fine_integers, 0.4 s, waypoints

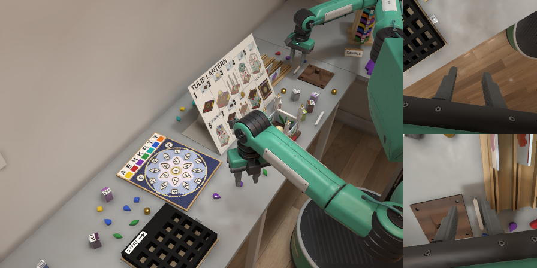R 315 -513 89, -1 1 -100, 80 -60 -1, 38. L 604 272 263, -1 1 -100, -97 -24 1, 40. Base. Camera 719 953 1176, 1 -68 -73, -100 -1 -1
31518,-51276,8939,-28030,-13914,27,3784,60442,27240,26252,-24752,19312,179,4009,0,0,0

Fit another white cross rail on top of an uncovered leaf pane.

31076,-53139,8578,-27669,-14703,66,3784,60464,27255,26168,-24763,19321,172,4009,-12,-6,2
